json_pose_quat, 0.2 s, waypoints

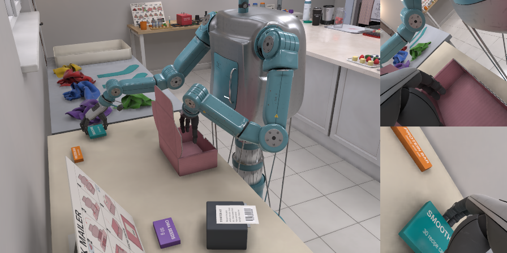R 625 -333 24, 0 -24 -97, 100 4 -1, 70, tips 16 6 124, 21 91 126, 4 91 126. L 320 88 123, 0 -1 -100, 3 100 -1, 78, tips 15 -1 125, 21 -94 125, 4 -94 126. Base. Camera 745 1155 718, -33 -83 -44, -92 39 -3
{"right": {"position": [0.625, -0.333, 0.024], "rotation": [0.083, 0.686, 0.718, -0.085], "gripper": 0.070, "thumb": [0.016, 0.006, 0.124], "index": [0.021, 0.091, 0.126], "middle": [0.004, 0.091, 0.126]}, "left": {"position": [0.320, 0.088, 0.123], "rotation": [0.000, 0.016, 1.000, -0.005], "gripper": 0.078, "thumb": [0.015, -0.001, 0.125], "index": [0.021, -0.094, 0.125], "middle": [0.004, -0.094, 0.126]}, "base": [0.000, 0.000, 0.000]}

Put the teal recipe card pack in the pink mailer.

{"right": {"position": [0.626, -0.332, 0.086], "rotation": [0.083, 0.680, 0.724, -0.084], "gripper": 0.055, "thumb": [0.016, 0.018, 0.124], "index": [0.021, 0.082, 0.126], "middle": [0.004, 0.086, 0.125]}, "left": {"position": [0.319, 0.140, 0.128], "rotation": [0.007, -0.054, 0.998, -0.018], "middle": [0.004, -0.093, 0.126]}}
